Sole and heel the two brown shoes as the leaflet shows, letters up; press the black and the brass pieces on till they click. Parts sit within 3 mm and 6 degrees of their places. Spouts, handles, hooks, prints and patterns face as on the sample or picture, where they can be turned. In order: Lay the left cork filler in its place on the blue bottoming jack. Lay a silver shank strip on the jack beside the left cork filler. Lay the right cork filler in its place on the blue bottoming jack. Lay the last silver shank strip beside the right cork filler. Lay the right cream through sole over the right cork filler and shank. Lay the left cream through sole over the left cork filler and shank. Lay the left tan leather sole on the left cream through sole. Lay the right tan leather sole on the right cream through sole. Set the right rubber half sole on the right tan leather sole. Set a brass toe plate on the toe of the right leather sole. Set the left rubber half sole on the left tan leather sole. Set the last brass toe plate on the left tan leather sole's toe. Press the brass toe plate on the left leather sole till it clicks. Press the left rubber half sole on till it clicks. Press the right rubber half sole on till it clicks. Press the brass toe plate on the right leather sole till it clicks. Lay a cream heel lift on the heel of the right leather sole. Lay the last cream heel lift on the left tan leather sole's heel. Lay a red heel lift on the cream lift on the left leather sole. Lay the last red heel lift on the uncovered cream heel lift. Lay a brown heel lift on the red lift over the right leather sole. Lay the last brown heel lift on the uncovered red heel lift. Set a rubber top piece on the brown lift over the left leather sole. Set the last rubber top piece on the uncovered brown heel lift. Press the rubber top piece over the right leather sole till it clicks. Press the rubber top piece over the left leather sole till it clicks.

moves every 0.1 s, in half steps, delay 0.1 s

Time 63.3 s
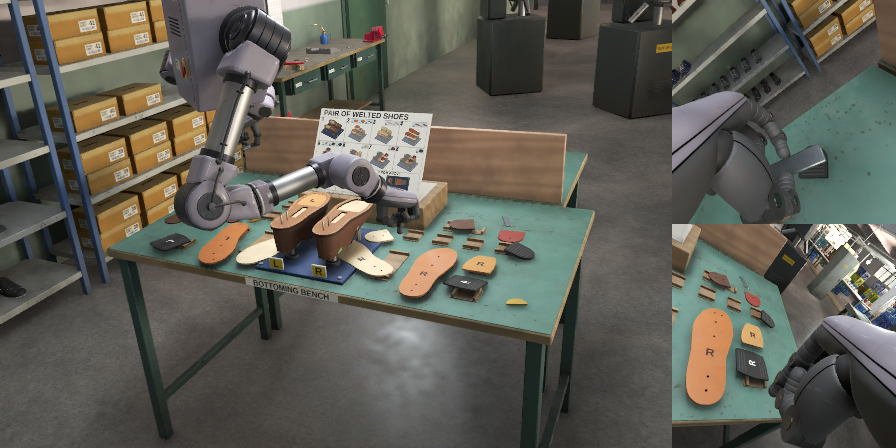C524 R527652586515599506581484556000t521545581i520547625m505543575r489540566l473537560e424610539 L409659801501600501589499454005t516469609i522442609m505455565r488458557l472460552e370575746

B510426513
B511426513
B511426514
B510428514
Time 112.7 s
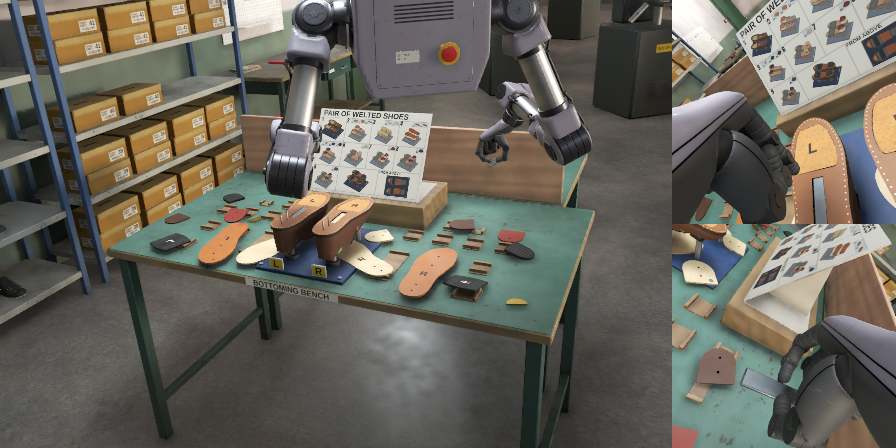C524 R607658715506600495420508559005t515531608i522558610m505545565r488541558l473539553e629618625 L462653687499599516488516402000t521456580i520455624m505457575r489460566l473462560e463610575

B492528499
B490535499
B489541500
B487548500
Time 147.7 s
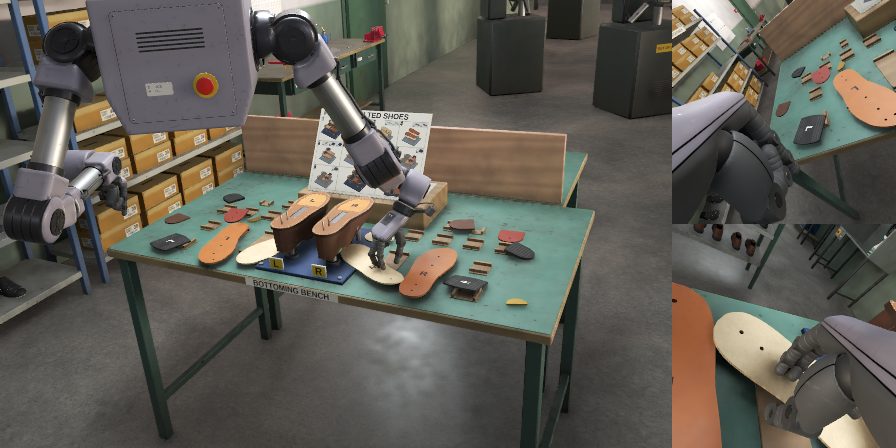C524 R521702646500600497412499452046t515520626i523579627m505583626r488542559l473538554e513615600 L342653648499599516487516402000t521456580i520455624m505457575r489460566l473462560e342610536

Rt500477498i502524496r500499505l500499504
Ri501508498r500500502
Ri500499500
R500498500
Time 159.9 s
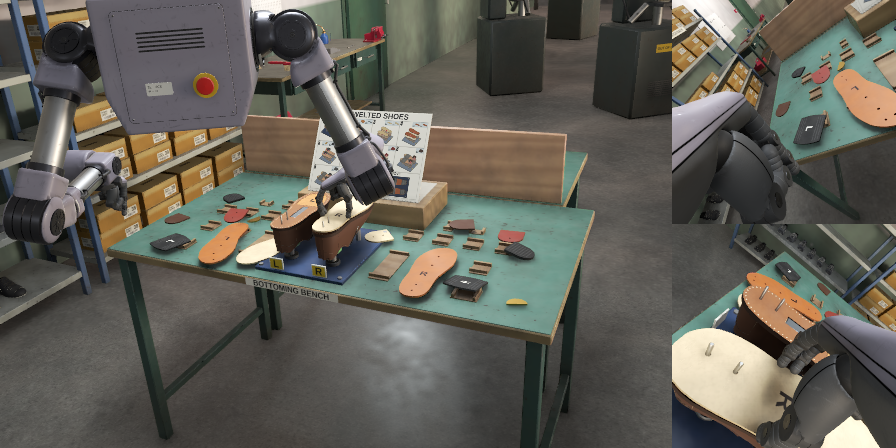C524 R485673669500600497411501545063t515508624i524585626m505588625r488543556l472540550e508618582 L342653648499599516487516402000t521456580i520455624m505457575r489460566l473462560e342610536

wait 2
Rt501513500i500494500m500495500r500500501l500500501
Rt501504500i500501500m500499500r500499504l500499504
Rt500493500i501508500m500505500r500498508l501497506
Rt500490500i501510500m500507500r500499507l501497506
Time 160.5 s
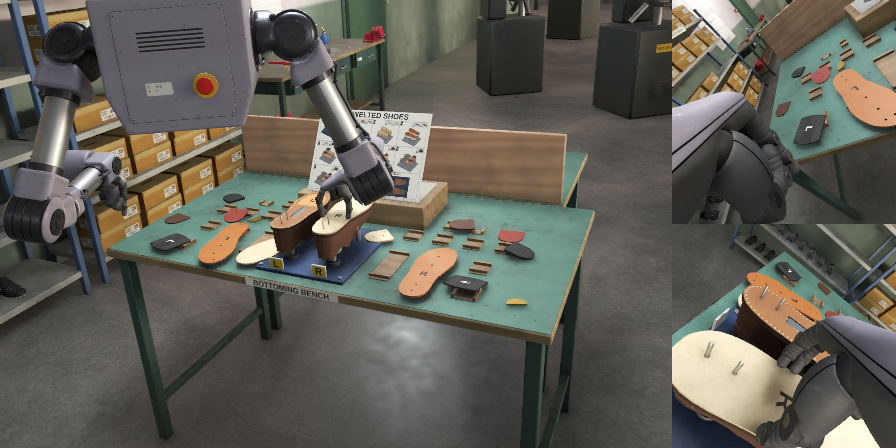C524 R485673670500600497411501545063t515508625i524585626m505588625r488542557l472540552e508618583 L342653648499599516487516402000t521456580i520455624m505457575r489460566l473462560e342610536

Rt500489500i501509500m500508501r500499505l500499505
Rm500506500r500499503
R500500500t500498500m500502500l500501502
hold
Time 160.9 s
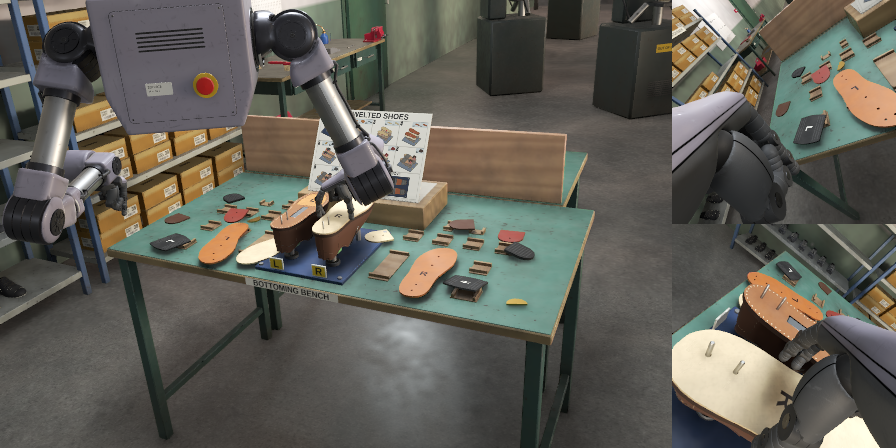C524 R485673669500600496411501545083t515498625i525595626m505596626r489541565l473537558e507618583 L342653648499599516487516402000t521456580i520455624m505457575r489460566l473462560e342610536

R500494500m500499500
R500484500
R502470504
R506458510
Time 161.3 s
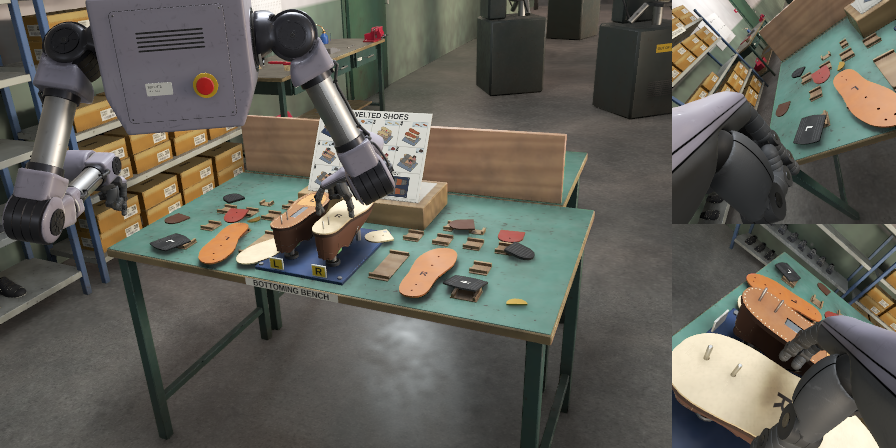C524 R485671670500600497411502545083t515498625i525596626m505596625r489540566l473538559e508618583 L342653648499599516487516402000t521456580i520455624m505457575r489460566l473462560e342610536

R507454516
R507458514
R506470510
hold
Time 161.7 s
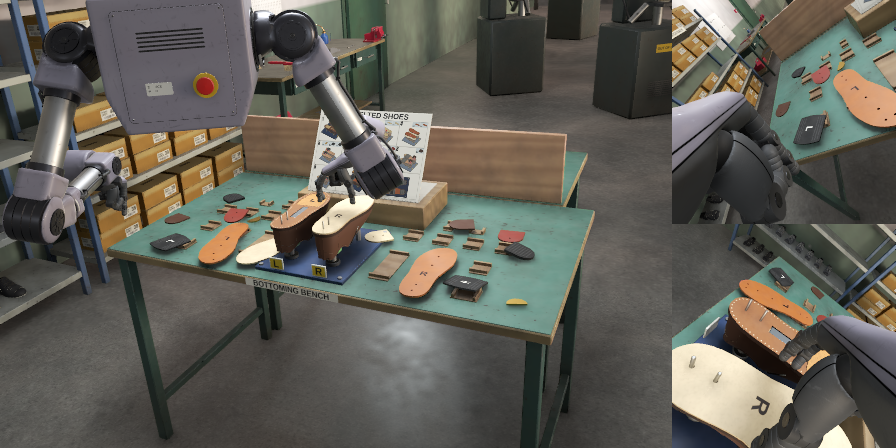C524 R487661673500600497411502545083t515498625i525596626m505596625r489540566l473538559e514615585 L342653648499599516487516402000t521456580i520455624m505457575r489460566l473462560e342610536

hold
hold
R500500500
Li500498501
Lt500498505i501490503
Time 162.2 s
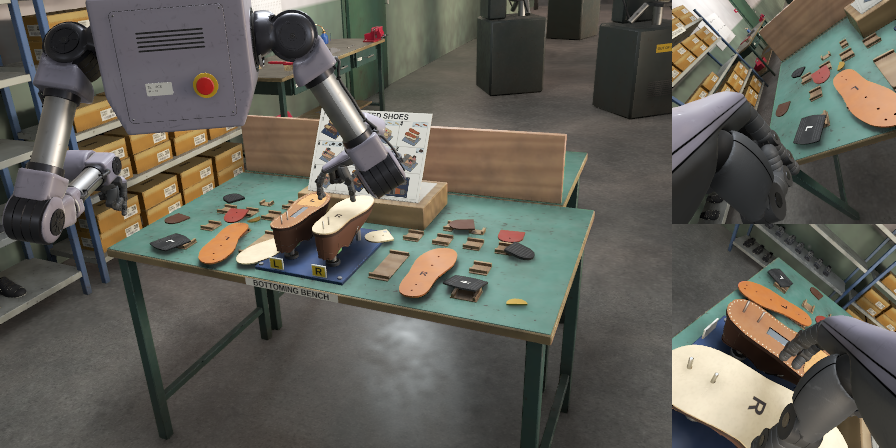C524 R487661673500600496411502545083t515498625i525596626m505596625r489540566l473538559e514615586 L342653648499599516487516402000t521456580i520455624m505457575r489460566l473462560e342610536

Lt498508529i503471506
Lt495532543i504459504
Lt495550536i504452499
Lt496548516i503468497
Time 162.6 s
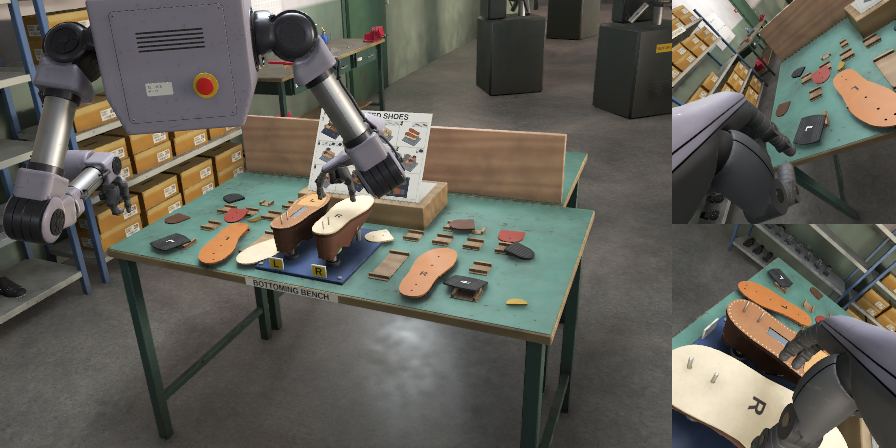C524 R487661673500600496411502545083t515498625i525596626m505596625r489540566l473538559e514615586 L342653648499599516487516402016t518472617i523424630m505457575r489460566l473462560e342610536

Lt499527502i502480496
Lt500511498i501491497
Lt500505499
hold
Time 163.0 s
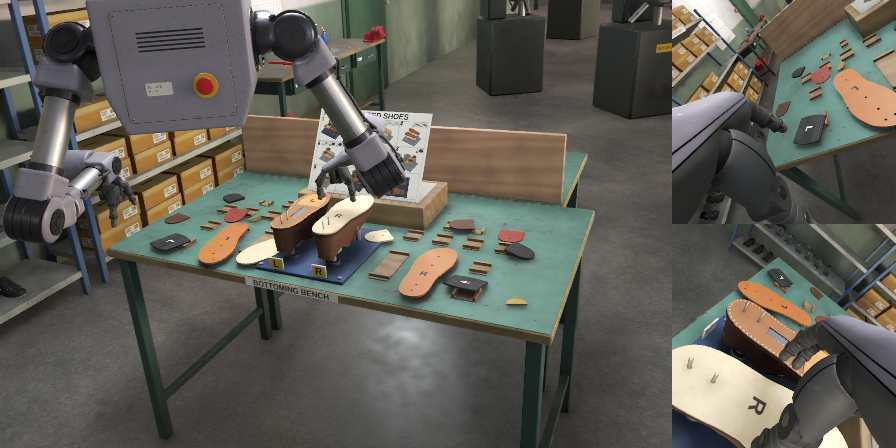C524 R487661673500600496411502545083t515498625i525596626m505596625r489540566l473538559e514615586 L342653648499599516487516402067t515509624i526398625m505457575r489460566l473462560e342610536

B502498494
B506494482
B511489467
B515485454
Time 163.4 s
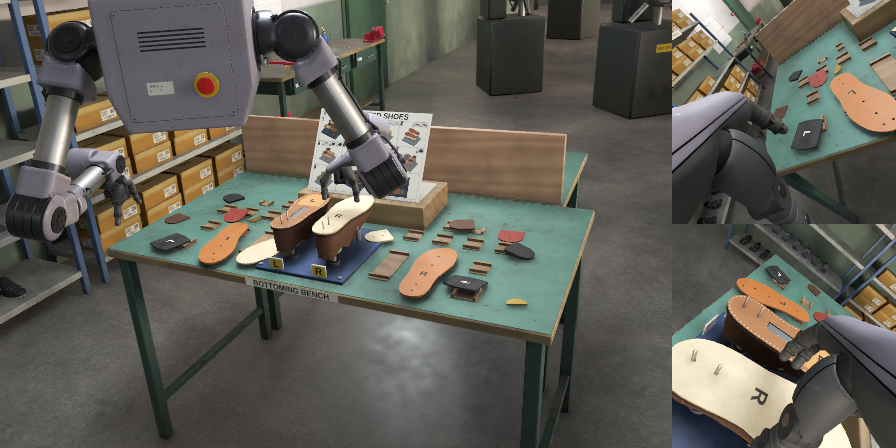C524 R492661672500600496413502549083t515498625i525596626m505596625r489540566l473538559e515615584 L346653652499599516483516403070t515513623i525399626m505457575r489460566l473462560e342610539

B519481442
B522478435
B523476429
B524475426
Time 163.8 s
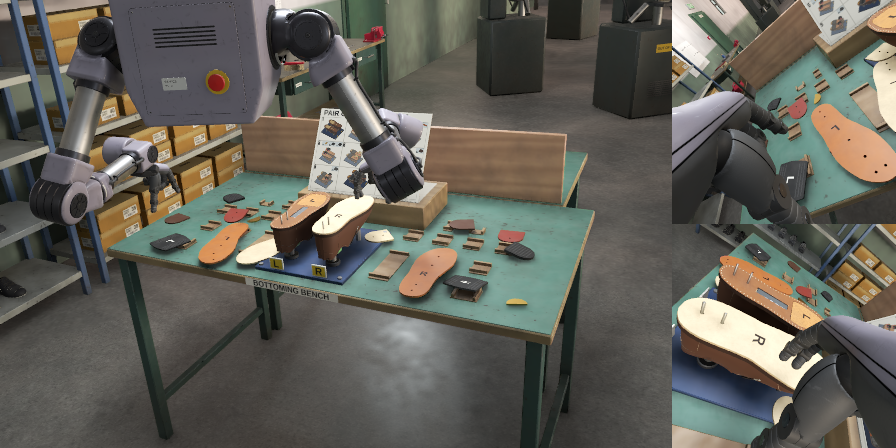C524 R516661666499600497423501563083t515498625i525596626m505596625r489540566l473538559e523615576 L369653672502599516466516407070t515512623i525399626m505457575r489460566l473462560e345610560

B523476427
B522477432
B519480440
B516484452
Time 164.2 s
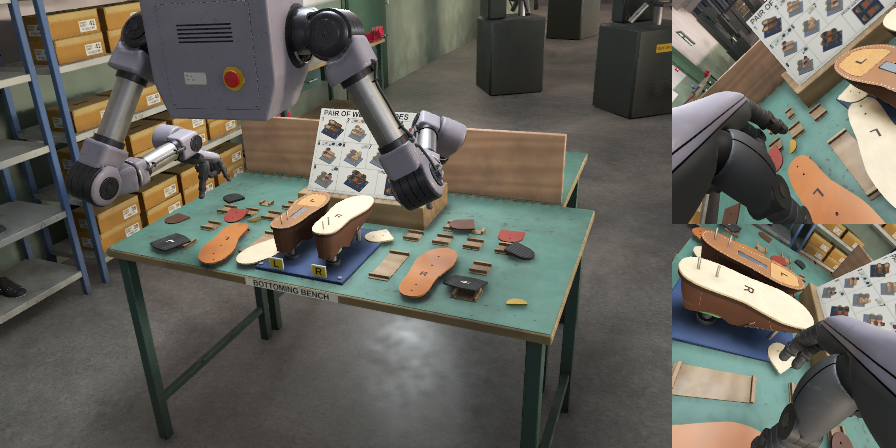C524 R544661653498600497438501578083t515498625i525596626m505596625r489540566l473538559e532615563 L401653690505599515447515416070t515512623i525399626m505457575r489460566l473462560e354610586

B512489464
B507494479
hold
hold
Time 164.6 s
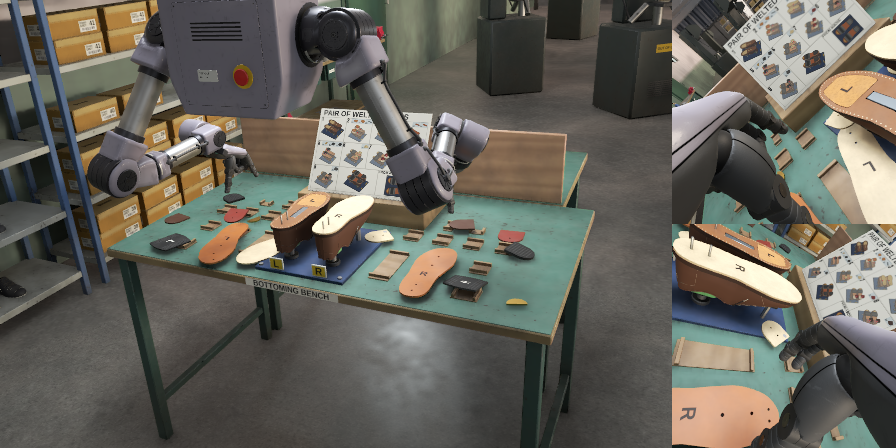C524 R555661645498600497445501584083t515498625i525596626m505596625r489540566l473538559e535615556 L416653696507599514440516422070t515512623i525399626m505457575r489460566l473462560e361610599

hold
hold
hold
hold
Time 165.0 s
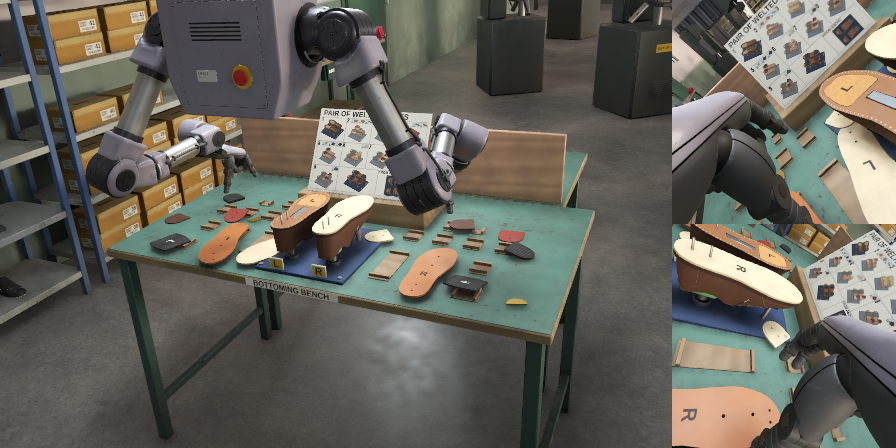C524 R554661645498600497445502584083t515498625i525596626m505596625r489540566l473538559e534615556 L416653696507599515440516422070t515512623i525399626m505457575r489460566l473462560e360610598

R496496494502508500500 L502504496498510500500
R493494488504518500500 L502508494498522500500
R489492479506530500500 L502514490496534502500
R485488475508538500500 L505518486496544504500
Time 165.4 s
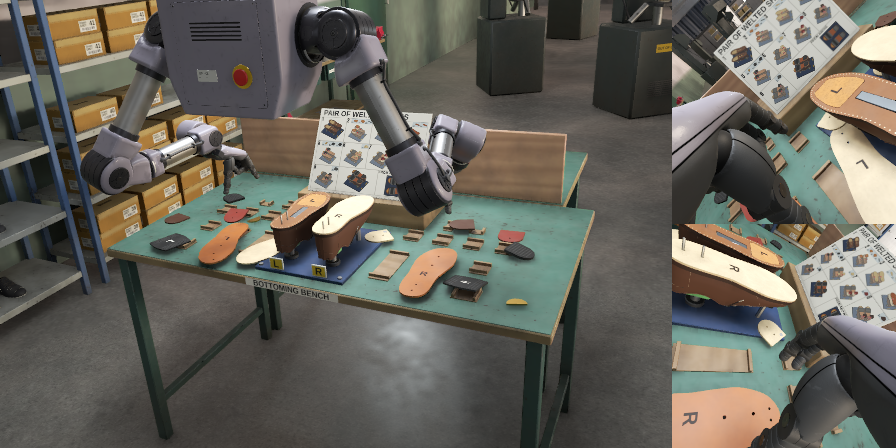C524 R553660644498600499453500588083t515498625i525596626m505596625r489540566l473538559e534614552 L416654695508599513431515429070t515512623i525399626m505457575r489460566l473462560e356608601

R483486471510544500500 L509520484496554504500
R479484467510550498500 L509522482494560504500
R478482465512556497500 L511522482494564504500
R477482467512554497500 L511524480494564504500
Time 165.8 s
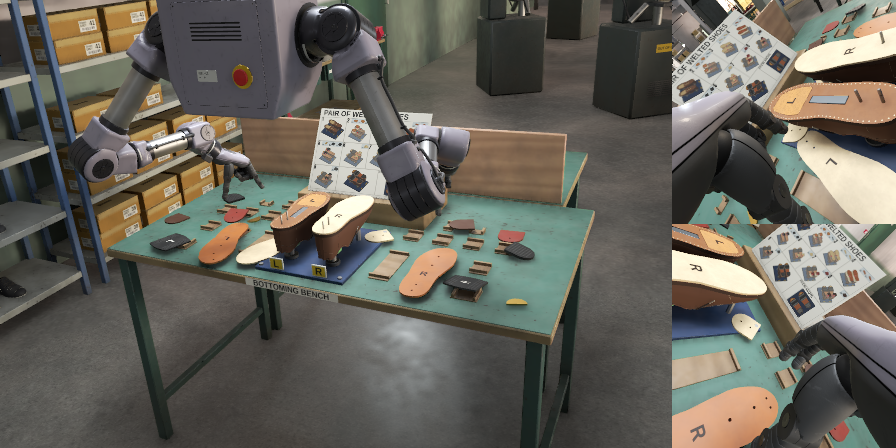C524 R549657638500600507486493599083t515498625i525596626m505596625r489540566l473538559e528609537 L418659691508600506408510462070t515512623i525399626m505457575r489460566l473462560e345604614

R481484467510548496500 L511524480494564506500
R483488473508542496500 L511524480496564506500
R489490479506532496500 L513526481496564506500
R491494486504524496500 L513534481498564506500
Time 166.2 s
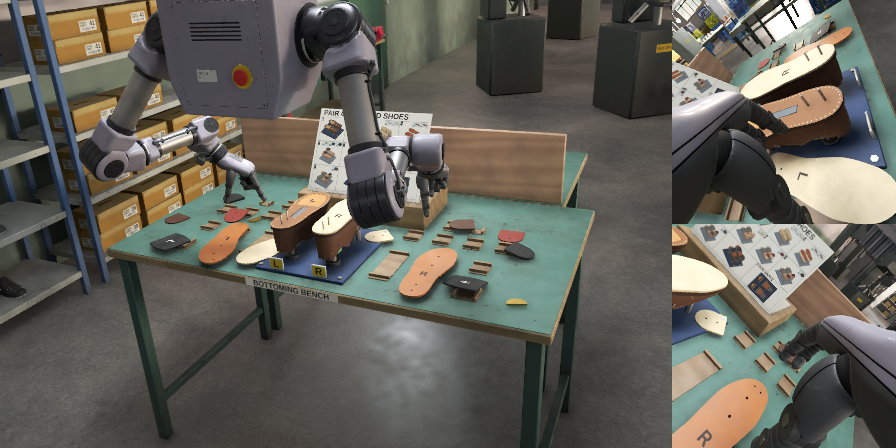C524 R545653631505599513520486597083t515498625i525596626m505596625r489540566l473538559e508609528 L420664686505600499400505508070t515512623i525399626m505457575r489460566l473462560e347607624

R496496494 L513552481498564508500
R498500498500504500500 L511570480498560508500
L513580485498544506500
L509584488500530504500
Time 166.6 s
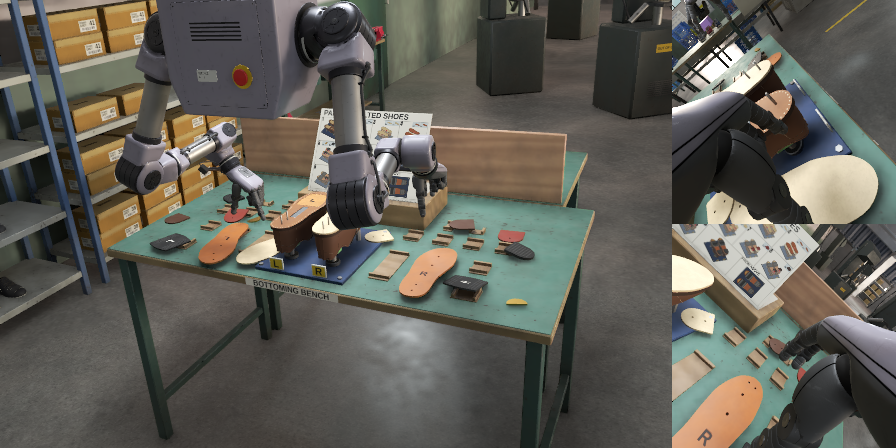C524 R545652630508599514528484595083t515498625i525596626m505596625r489540566l473538559e499609528 L422676682500600497413501550070t515512623i525399626m505457575r489460566l473462560e366619627

L502568494500518504500
L502550496500510502500
R500500500 L502526498500506502500
hold
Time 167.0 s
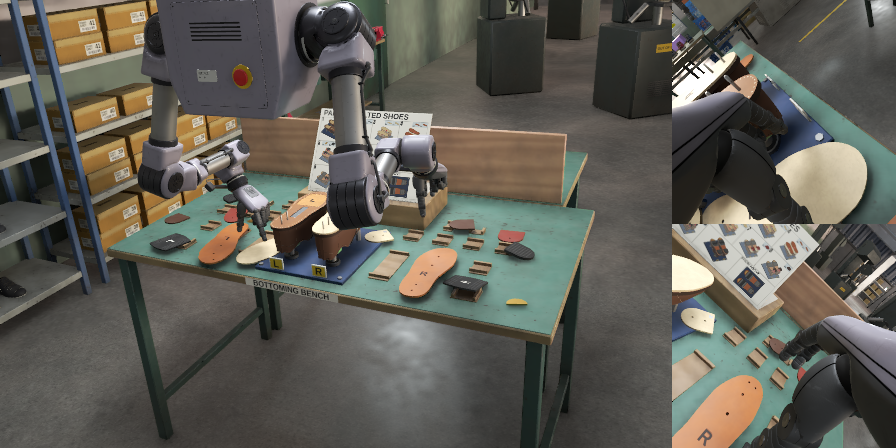C524 R544653630507599514528484595083t515498625i525596626m505596625r489540566l473538559e499609528 L423690681498600497421500561070t515512623i525399626m505457575r489460566l473462560e380623627

hold
L498500500
L498502498
L496512496
